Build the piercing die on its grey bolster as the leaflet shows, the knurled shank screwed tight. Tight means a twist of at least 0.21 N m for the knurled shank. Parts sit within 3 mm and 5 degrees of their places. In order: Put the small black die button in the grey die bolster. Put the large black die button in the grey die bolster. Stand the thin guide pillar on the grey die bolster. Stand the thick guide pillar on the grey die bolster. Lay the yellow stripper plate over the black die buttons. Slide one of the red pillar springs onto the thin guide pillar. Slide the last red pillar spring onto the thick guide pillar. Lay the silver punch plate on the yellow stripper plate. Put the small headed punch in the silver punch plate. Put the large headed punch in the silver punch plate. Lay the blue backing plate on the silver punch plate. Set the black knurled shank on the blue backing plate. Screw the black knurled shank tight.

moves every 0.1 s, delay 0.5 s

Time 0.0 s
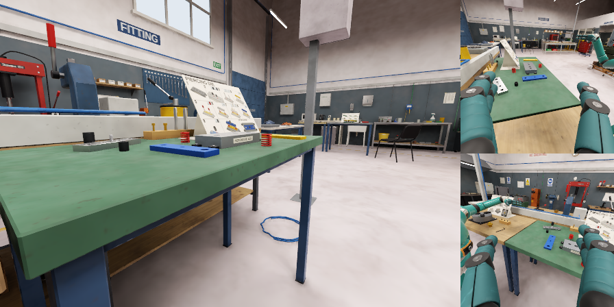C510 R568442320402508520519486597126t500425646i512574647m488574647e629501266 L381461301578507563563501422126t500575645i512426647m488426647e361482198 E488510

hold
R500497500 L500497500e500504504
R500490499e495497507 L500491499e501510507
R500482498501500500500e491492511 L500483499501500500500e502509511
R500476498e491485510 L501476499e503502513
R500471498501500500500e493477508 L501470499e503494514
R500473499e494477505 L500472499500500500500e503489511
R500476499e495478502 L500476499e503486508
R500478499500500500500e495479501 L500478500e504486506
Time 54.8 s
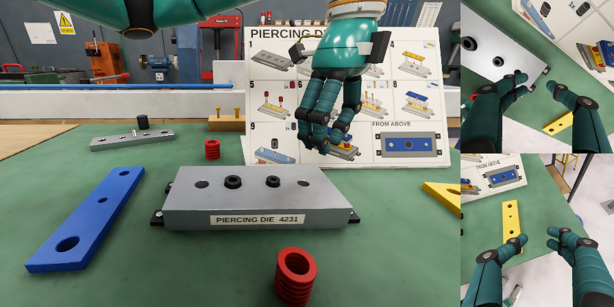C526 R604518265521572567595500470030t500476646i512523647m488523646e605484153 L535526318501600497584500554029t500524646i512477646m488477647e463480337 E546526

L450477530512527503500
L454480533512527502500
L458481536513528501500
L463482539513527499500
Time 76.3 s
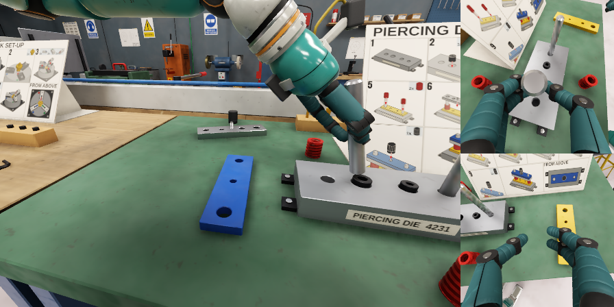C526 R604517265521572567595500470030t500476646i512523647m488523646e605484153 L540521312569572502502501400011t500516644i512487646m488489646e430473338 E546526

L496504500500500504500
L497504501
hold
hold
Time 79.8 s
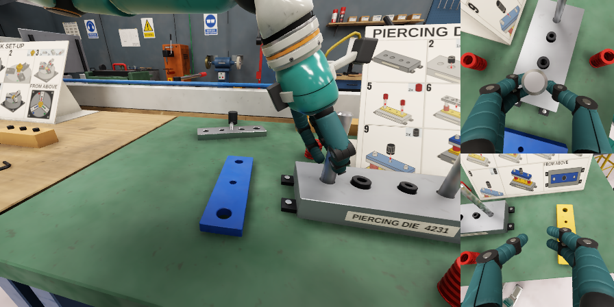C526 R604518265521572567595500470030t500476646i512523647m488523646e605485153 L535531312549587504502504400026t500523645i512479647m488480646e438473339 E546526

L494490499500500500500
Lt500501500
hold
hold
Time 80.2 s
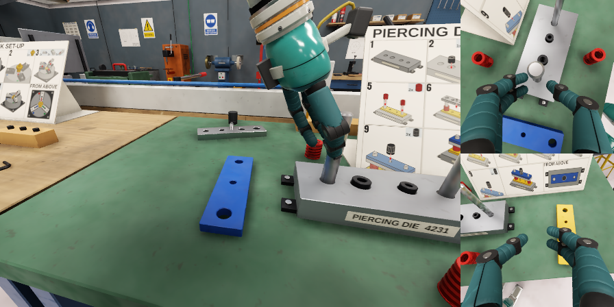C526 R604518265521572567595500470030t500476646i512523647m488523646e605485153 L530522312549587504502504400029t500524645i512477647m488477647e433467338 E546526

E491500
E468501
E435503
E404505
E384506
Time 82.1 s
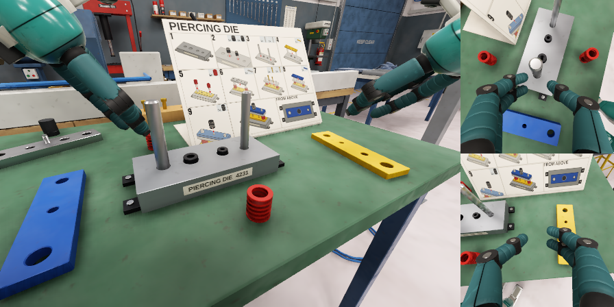C528 R554517325473572564592500539030t500476646i512523647m488523646e627484240 L467519311535587535566504425030t500524645i512477647m488477647e376465268 E505528

R515519529474503489500i500509500 L466490537503492496500
R512522525475503489500m500504500 L466497544505489494500e492495486
R511524521477503490500 L468502547507487493500
R507521514483502493500 L470506547508486493500
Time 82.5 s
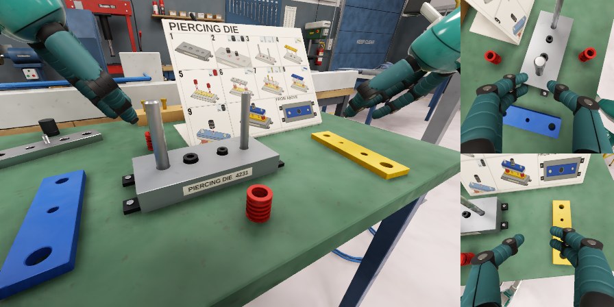C528 R560521333481586548593500537062t500459646i512539647m488539647e621481251 L460511313534587536566504425030t500524645i512477647m488477647e372459262 E505528

R504517507489502495500 L471509547508485493500
R502512503494501497500 L472511548509484493500
R501508501497501498500 L474512548509485494500
L477513545508487495500
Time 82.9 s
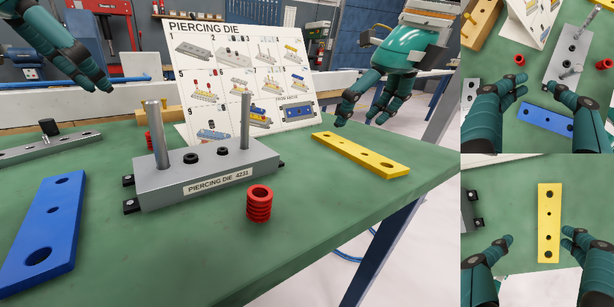C528 R565528342494598517594500533079t500451645i512547647m488547647e602479270 L448508329535582544576503435030t500524645i512477647m488477647e369457256 E505528

L480513541507488496500
R501500501500500500500 L485510531506491498500
L491507521504495499500
L496503511
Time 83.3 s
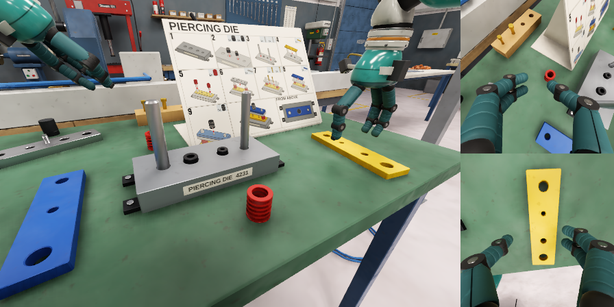C528 R567535345499600501595501531079t500451645i512547647m488548647e594480275 L435512350532573561588501453030t500524645i512477647m488477647e369463258 E505528

hold
hold
hold
R502504502t500506500i500496500m500495500
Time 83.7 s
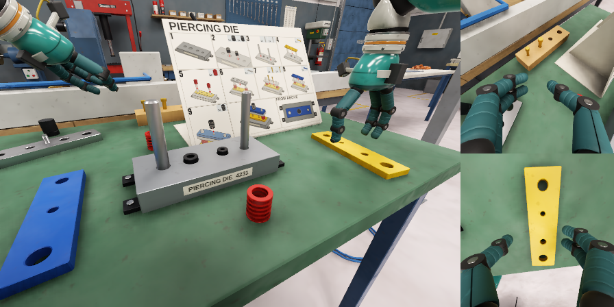C528 R567536345500600500595500531079t500451645i512547647m488548647e594480275 L427516365525566571594500466030t500524645i512477647m488477647e372469263 E505528

R504508504500501500500
R504512504i500496500m500495500
R503514503500501500500t500504500i500495500m500495500 L500500500
R502514502500501500500t500504500m500495500
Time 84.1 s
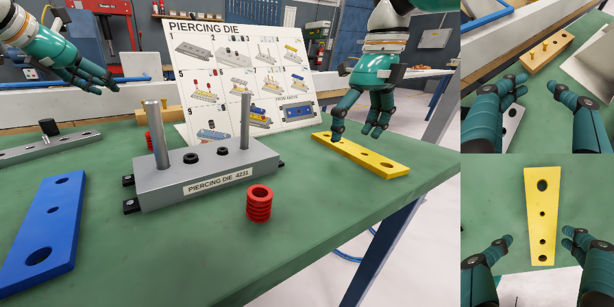C528 R567535345500600500595500531079t500451645i512547647m488548647e594480275 L426517367525565572594500467030t500524645i512477647m488477647e372470263 E505528

R502512501t500505500i500495500m500495500
R501508500t500505500i500495500m500495500
R500505500t500505500i500495500m500495500
Rt500505500i500495500m500495500
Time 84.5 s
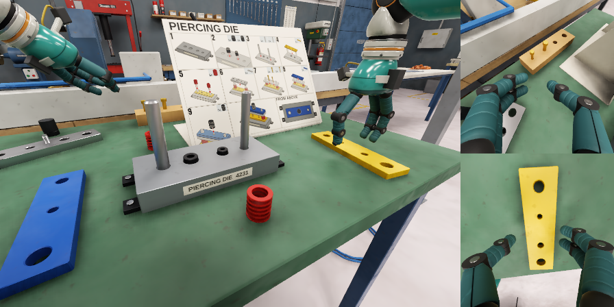C528 R569539346500600500595500530069t500457645i512544647m488543647e592482276 L427517367525565572594500467030t500524645i512477647m488477647e372470263 E505528

R500501500t500505500i500495500m500499500
Rt500501500i500495500
Rt500510498i500492499m500491499
Rt500522494i500483496m500482496
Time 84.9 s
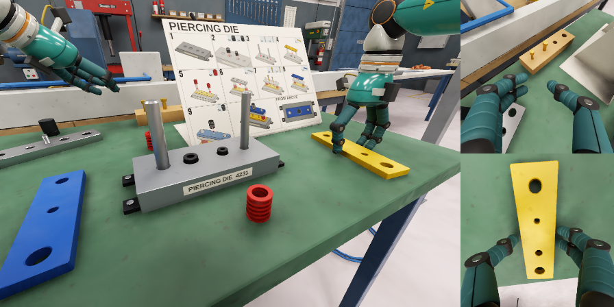C528 R569544346500600500596500529058t500462645i512538647m488537647e591483276 L427517367525565572594500467030t500524645i512477647m488477647e372470263 E505528

Rt500531489i500476493m500475493
Ri500476494
R500499500t500531490i500475494m500475494
R499497500
R497491499500502500500
R492483497500505500500
R481471492501510500500
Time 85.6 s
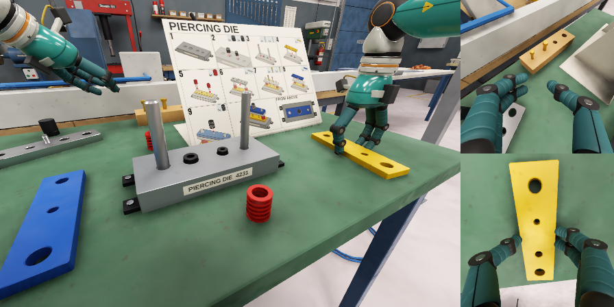C528 R569544347500600500596500529050t500467645i512534646m488534646e591483276 L427517367525565572594500467030t500524645i512477647m488477647e372470263 E505528

R469462487500515500500
R461459483500521500500
R456459482500525500500
R455462480499527500500
R453462480499529500500
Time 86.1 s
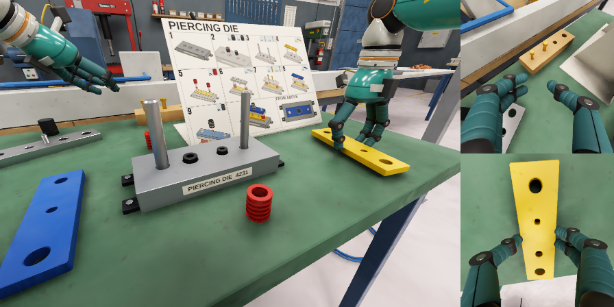C528 R565538345500600500598500522050t500468645i512535647m488535647e592481275 L427517367525565572594500467030t500524645i512477647m488477647e372469263 E505528

R454464480499529500500e482482509
R453465479499529500500e482472509
R453468479500530500500e479471509
R451469479500530500500e475470507
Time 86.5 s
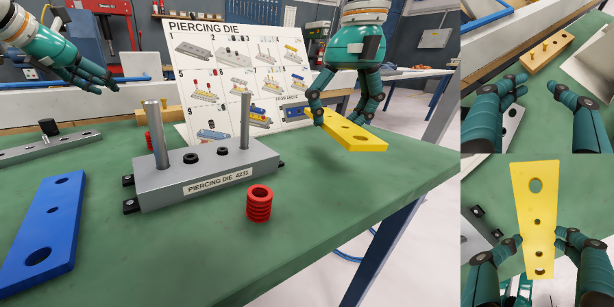C528 R545521336500600500598500482050t500468645i512535647m488535647e590475278 L426517367525565572594500467030t500524645i512477647m488477647e372469263 E505528

R450472478499528500500e470473507
R449476477499527500500e466480506
R453488478499524500500e467491505
R459497482500519500500e471497504
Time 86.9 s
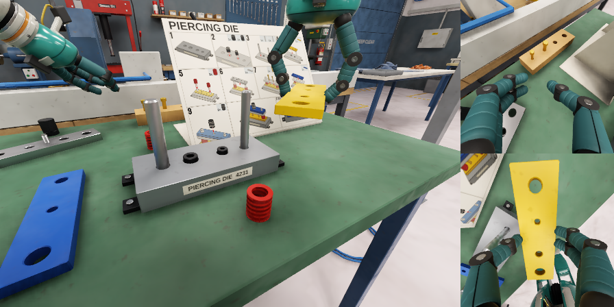C528 R527508329500600501584500446050t500468645i512535647m488535647e582465282 L427517367525565572594500467030t500524645i512477647m488477647e372469263 E505528

R473509488500514500500e481504503
R486514494500509500500e491507502
R495511498500505500500e498506500
R499506499500503501500e500504500
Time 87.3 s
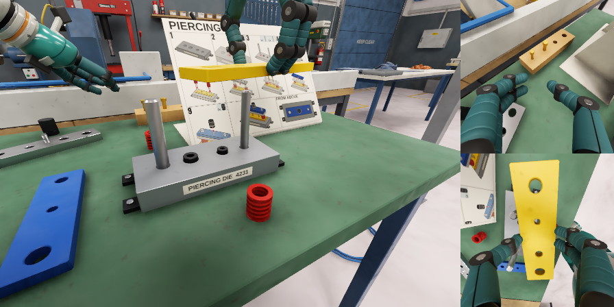C528 R505500320500600500557500418050t500468645i512535647m488535647e568458284 L427517367525565572594500467030t500524645i512477647m488477647e372469263 E505528

R500501499e501501500
Re501499500
hold
hold
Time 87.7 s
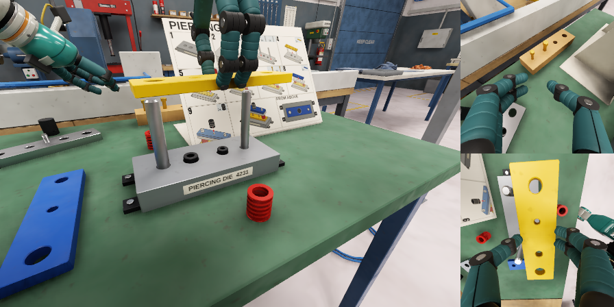C528 R497505317500600500544500410050t500468645i512535647m488535647e563460285 L426517367525565572594500467030t500524645i512477647m488477647e372469263 E505528

hold
hold
R497497507
R492498515
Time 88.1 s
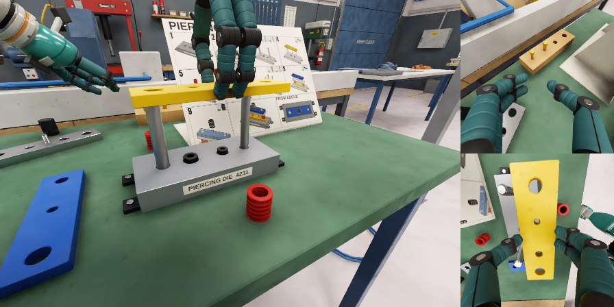C528 R497506317500600500543500410050t500468645i512535647m488535647e563461285 L427517367525565572594500467030t500524645i512477647m488477647e372469263 E505528

R488498522
R487499524501500500500
R490501518
R495504509
R498505503
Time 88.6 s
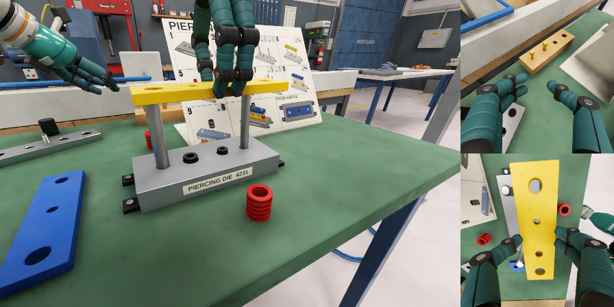C528 R495506321500600500543500410050t500468645i512535647m488535647e560460286 L426517367525565572594500467030t500524645i512477647m488477647e372469263 E505528

R500504501
R500502500
hold
hold
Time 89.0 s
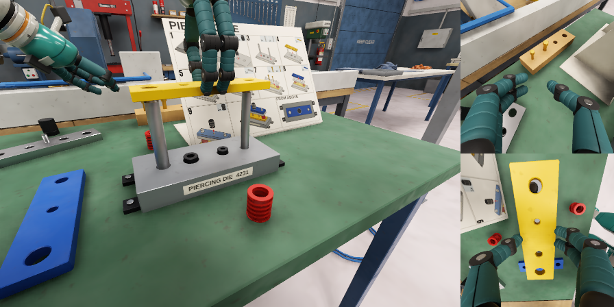C528 R492508328500600501543501410050t500468645i512534647m488534647e552460286 L426517367525565572594500467030t500524645i512477647m488477647e372469263 E505528

R500497499
R500498499
R500505499
R500514500500500501500
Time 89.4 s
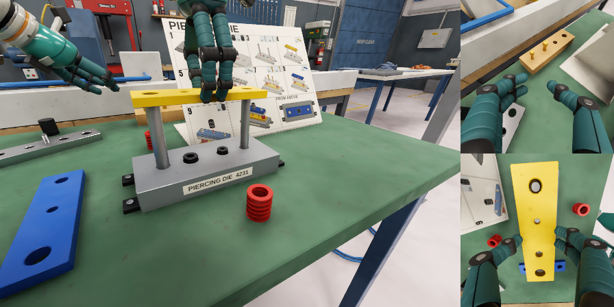C528 R492510328500600501543501410050t500468645i512535647m488535647e552461286 L427517367525565572594500467030t500524645i512477647m488477647e372469263 E505528

R500521499
R500524499
R499525499
R500525499
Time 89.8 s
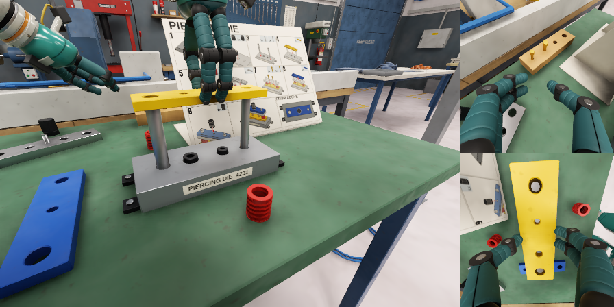C528 R492513328499600501543501410050t500468645i512535647m488535647e552462286 L426517367525565572594500467030t500524645i512477647m488477647e372469263 E505528

R500522500
R500519499
R500512499
R500506500
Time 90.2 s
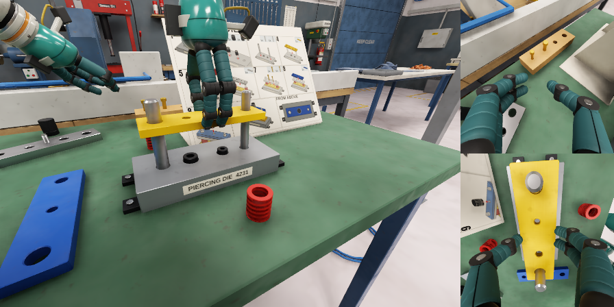C528 R492523328499600501543501410050t500468645i512535647m488535647e553468286 L427517367525565572594500467030t500524645i512477647m488477647e372469263 E505528

hold
R500498499
hold
hold
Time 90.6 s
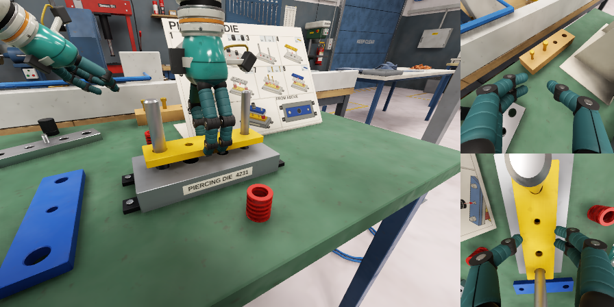C528 R492532328499600501543501410050t500468645i512535647m488535647e553473285 L427517367525565572594500467030t500524645i512477647m488477647e372469263 E505528

R500500500t500523493i500481496m500480496 L505502495500499500500t500504500i500496500m500496500
Rt500508498i500493499m500493499 L512506489t500512500i500487500m500487500
Rt500499500i500501500m500501500 L521511482499499500500t500512500
R500499500t500498500i500502500m500502500 L527515477498499500500i500491500
R500495500t500497500i500503500m500503500 L533518472497499501500e504509505
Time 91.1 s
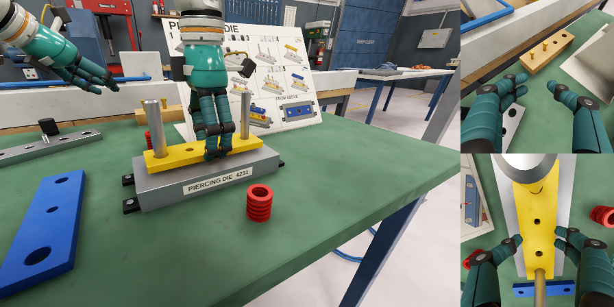C528 R492533328499600501543501410050t500468645i512535647m488535647e553474285 L426517367525565572594500467030t500524645i512477647m488477647e372469263 E505528

R500490500t500497500i500504500m500504500 L537520470497499501500
R500481500t500493500i500505500m500505500 L534519473498500501500
R501475499i500502500m500502500 L528518478
R504477495501498499500t500496500 L520514485499500500500
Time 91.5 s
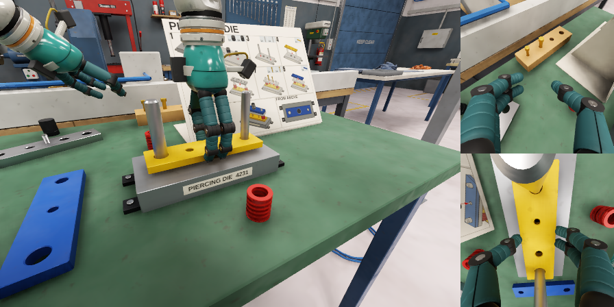C528 R492533328499600501543501410053t500466645i512536647m488536647e553474285 L433520362524566572595500468052t500535646i512466647m488466647e372472263 E505528

R509484489501496497500t500499500 L513511491
R520490479502493495500 L507506496
R531493470504489492500 L503504498
R541495466506485490500
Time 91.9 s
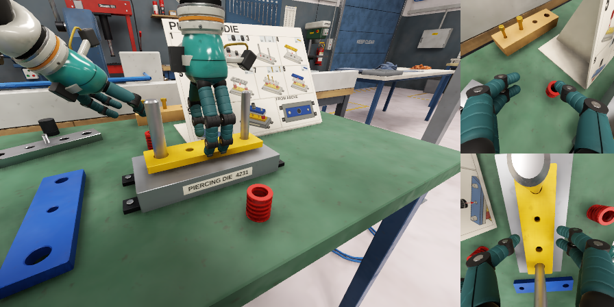C528 R491527328499600501543502410063t500461645i512540647m488540647e553470286 L447529350523568569595500469056t500537645i512464647m488464647e375478266 E505528

R547496467508483489500
R553496472509481489500
R556497477510480489500 L500500501
R558497485511480489500
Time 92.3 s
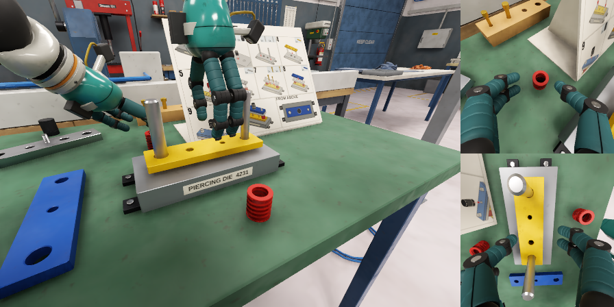C528 R498521321504600504550502413065t500458645i512541647m488541647e563466285 L452533346522569569595500469056t500537645i512464647m488464647e376482267 E505528

R559498492512480489500
R559498501513480491500
R558499508514480493500
R556499516514480494500
